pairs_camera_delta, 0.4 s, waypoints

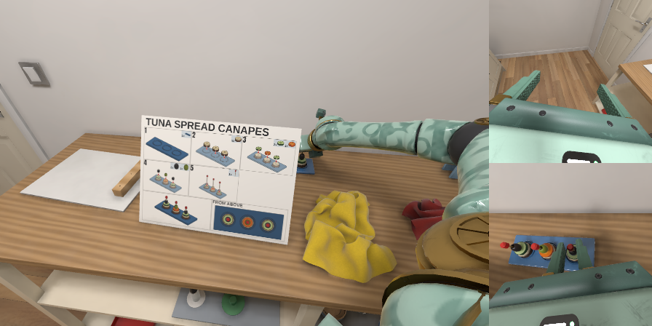R 209 -50 803, -9 14 99, 99 -10 11, 21. L -588 330 -82, -81 9 58, 49 -43 76, 110. Base. Head -38 38. Camera 535, 0 -79 -61

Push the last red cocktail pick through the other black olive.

R: position x=+0 y=-1 z=+0 grip=+8 | L: position x=+0 y=+0 z=+0 | base forward=+0 left=+0 turn_left=+0.0
